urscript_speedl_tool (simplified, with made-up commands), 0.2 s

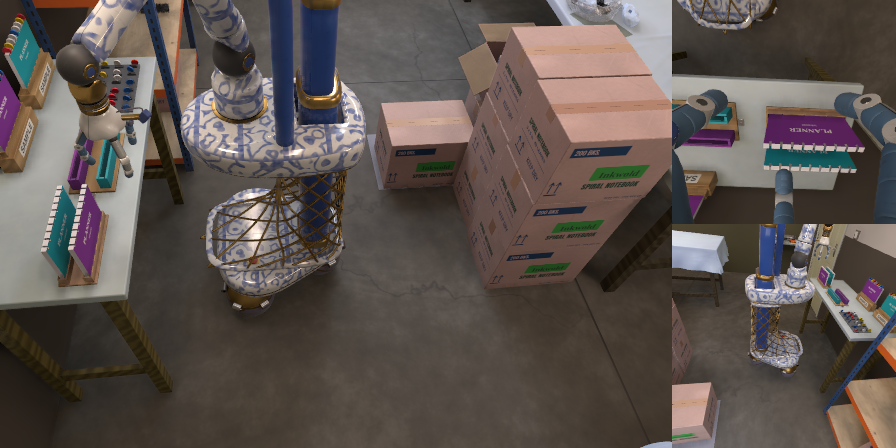R -451 884 819, 0 100 1, -35 1 -94, 98, tips 0 -60 147, 48 28 147, -48 28 147. Base. Camera 1915, 4 80 59, 100 -6 0

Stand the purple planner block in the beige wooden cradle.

speedl(in_tool([-0.044, 0.071, 0.047, -0.02, -0.03, 0.66]), a=5)
rq_move(111)
set_thumb([0.000, 0.025, 0.000])
set_index([-0.026, -0.020, 0.000])
set_middle([0.031, -0.020, 0.000])
set_base([0.000, 0.000, 0.00])
